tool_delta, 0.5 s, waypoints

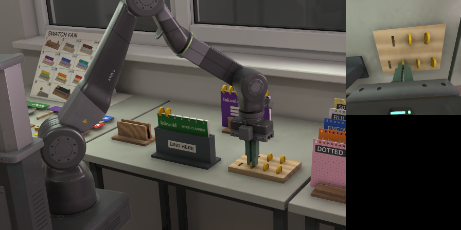R 175 668 1476, 0 100 0, 81 0 -58, 4. Camera 704, -2 33 94, 100 7 0

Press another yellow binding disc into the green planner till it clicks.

R499476421500500500496
